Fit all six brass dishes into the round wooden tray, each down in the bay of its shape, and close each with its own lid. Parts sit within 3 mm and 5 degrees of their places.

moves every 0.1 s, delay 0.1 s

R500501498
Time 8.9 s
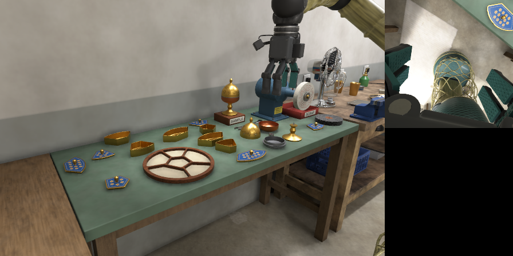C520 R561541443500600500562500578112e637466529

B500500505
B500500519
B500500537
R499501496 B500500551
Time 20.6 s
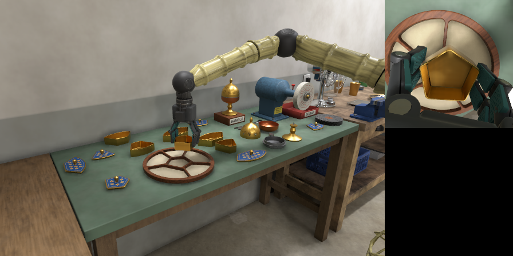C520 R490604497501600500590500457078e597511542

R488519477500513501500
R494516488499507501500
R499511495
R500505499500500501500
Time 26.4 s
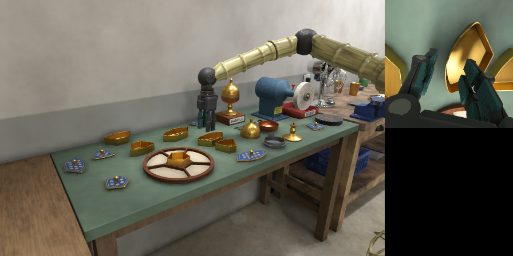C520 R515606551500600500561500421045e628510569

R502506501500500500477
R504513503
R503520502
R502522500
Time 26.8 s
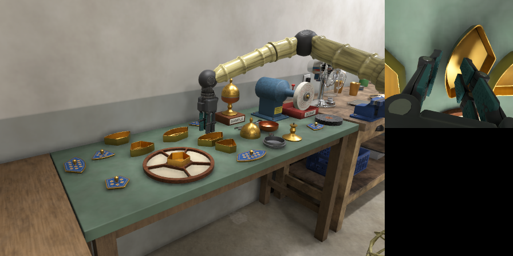C520 R516610552500600500561500421024e628512570

R501517499
R500510498500500500500
R501505498
hold
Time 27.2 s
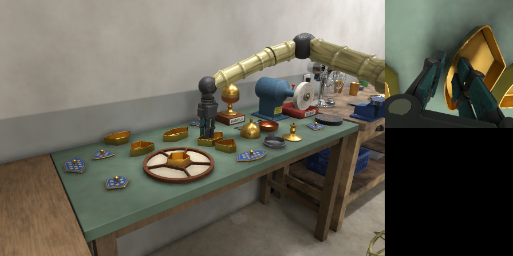C520 R516617552500600500561500421022e627515570

hold
R500499499500500500478
hold
hold
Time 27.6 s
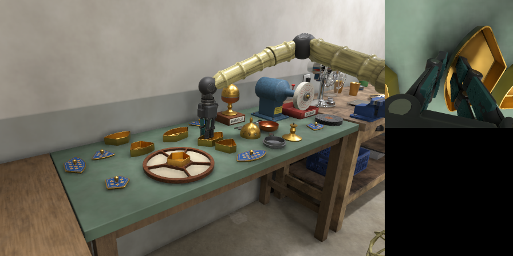C520 R516617553500600500561500421008e627515570

R501500498
hold
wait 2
R501492499
R501483497500502500500
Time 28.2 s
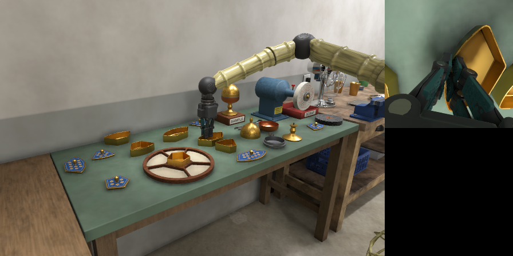C520 R516617552500600500561500421005e627515570

R500473488500510500500
R498467478500519500500
R495469468499529499500
R495476460499537499500
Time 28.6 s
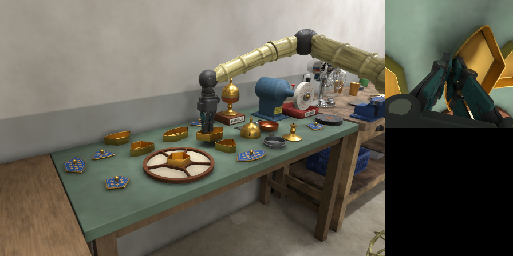C520 R515607548500600500548500412005e628509568

R495484457500541500500
R495487457500542500500
R495491456499542500500
R494494456499542500500e484485480
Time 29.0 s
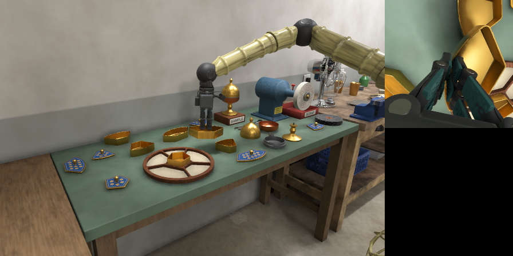C520 R513599531500600500490500401005e622499560

R495499458500540500500
R496504460500538500500
R497511468499531500500
R497515476499523501500
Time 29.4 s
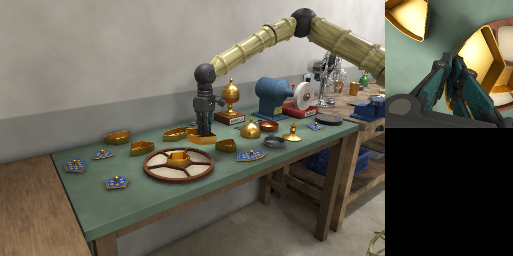C520 R511598513500600500434500424005e614490548

R499515487500514500500
R500511494500506500500
R501505497
R501502498
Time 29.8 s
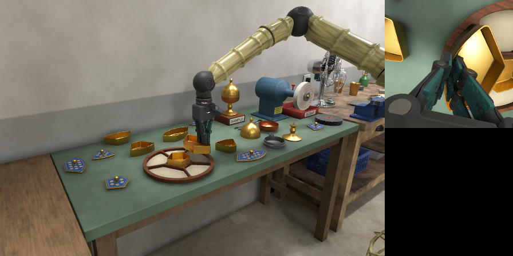C520 R510604506500600500418500442005e609490543

hold
hold
hold
hold
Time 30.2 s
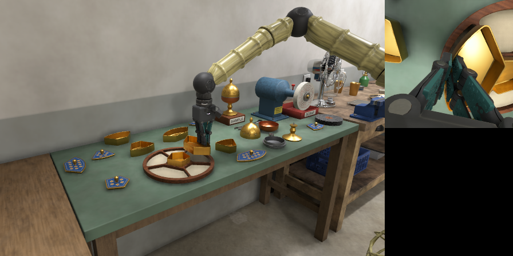C520 R510605506500600500419500442005e609490543

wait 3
R501500499
hold
hold
R501499498
hold
R501501498500500501500
R501505498500500502500
R501509498
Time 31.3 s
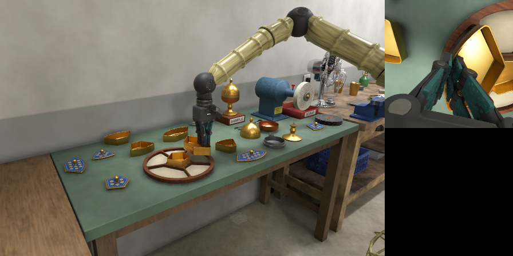C520 R510606506499600500419499442005e609490543

R501511499
R500512499
R500511499
R501508498
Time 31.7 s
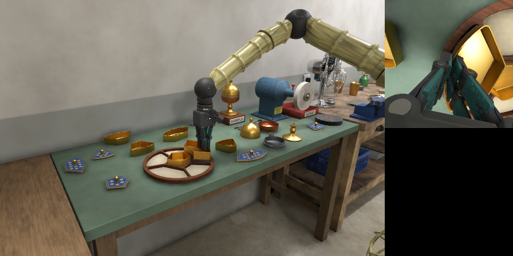C520 R510611506498600500419498442005e608492544

R501507498
R501506498
R500506499
R500504499
